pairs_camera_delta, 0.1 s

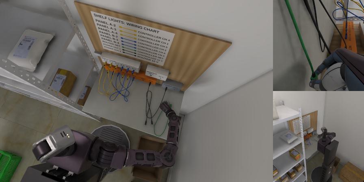R 226 103 1126, 34 -35 87, -87 -47 16, 3, tips 12 28 105, 14 50 106, 6 37 56, -8 34 50, -18 34 45. Base. Camera 1977, 1 -33 -94

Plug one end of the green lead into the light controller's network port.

position x=+1 y=-17 z=-49 rotation rx=+0.0 ry=-0.4 rz=-0.9 grip=-3 thumb thumb_x=+1 thumb_y=+9 thumb_z=-3 index index_x=+1 index_y=-9 index_z=-3 middle middle_x=+0 middle_y=+0 middle_z=-1 ring ring_x=+0 ring_y=-1 ring_z=+1 little little_x=+0 little_y=+0 little_z=+0 | base forward=+0 left=+0 turn_left=+0.0
